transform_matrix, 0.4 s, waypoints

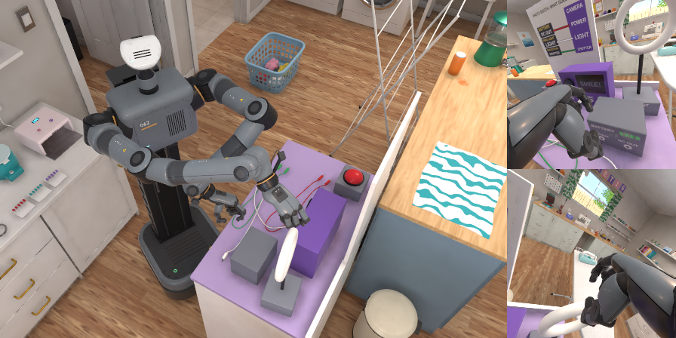R 738 129 1331, 22 11 -97, 97 6 23, 16, tips 17 24 108, 26 69 109, 6 44 75, -13 40 67. L 481 65 1043, 45 -7 -89, -40 -91 -13, 21, tips 17 -21 108, 26 -72 109, 6 -44 75, -13 -41 67. Base. Camera 1238 -350 2421, -52 35 -78, 55 83 1
right matrix: -0.084 0.972 0.219 0.738 0.992 0.062 0.106 0.129 0.090 0.226 -0.970 1.331; gripper: 0.016; thumb: 0.017 0.024 0.108; index: 0.026 0.069 0.109; middle: 0.006 0.044 0.075; ring: -0.013 0.040 0.067
left matrix: 0.800 -0.396 0.451 0.481 -0.412 -0.909 -0.065 0.065 0.435 -0.134 -0.890 1.043; gripper: 0.021; thumb: 0.017 -0.021 0.108; index: 0.026 -0.072 0.109; middle: 0.006 -0.044 0.075; ring: -0.013 -0.041 0.067
base: 0.000 0.000 0.000

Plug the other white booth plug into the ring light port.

right matrix: -0.084 0.972 0.219 0.738 0.992 0.062 0.107 0.130 0.090 0.226 -0.970 1.331; thumb: 0.017 0.025 0.108
left matrix: 0.633 -0.704 0.322 0.453 -0.724 -0.686 -0.073 0.024 0.272 -0.187 -0.944 0.936; gripper: 0.020; index: 0.027 -0.072 0.109
